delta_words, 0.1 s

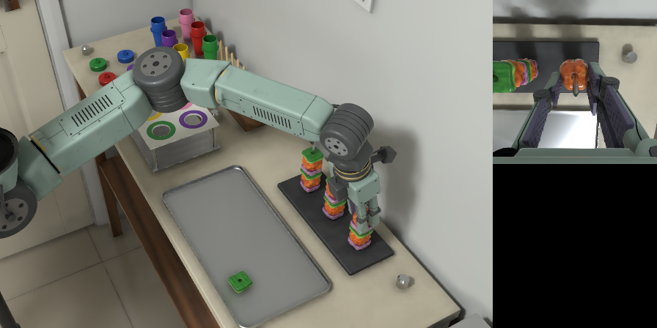R 212 935 812, 22 97 12, 48 0 -88, 33. Base. Camera 1049, 0 70 71, 100 1 0

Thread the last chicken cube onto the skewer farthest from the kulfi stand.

R away 1 tipaway 0 close 2 B500500500
